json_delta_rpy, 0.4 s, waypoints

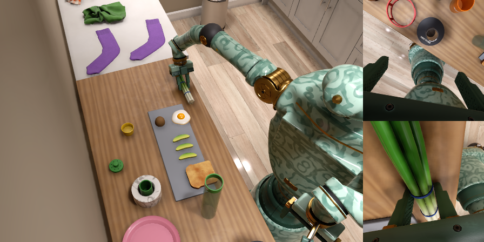R 88 -682 16, 16 42 -89, -94 35 -1, 34. L 391 132 364, 0 0 -100, 0 -100 0, 110. Base. Camera 799 119 1196, -39 -44 -81, -76 65 1

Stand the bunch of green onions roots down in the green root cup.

{"right": {"position": {"x": 12.5, "y": 2.7, "z": 44.3}, "rotation": {"roll": -0.7, "pitch": 0.0, "yaw": 1.5}, "grip": 0.29}, "left": {"position": {"x": 0.0, "y": -0.1, "z": 0.0}}, "base": {"forward": 0.0, "left": -0.1, "turn_left": 0.0}}
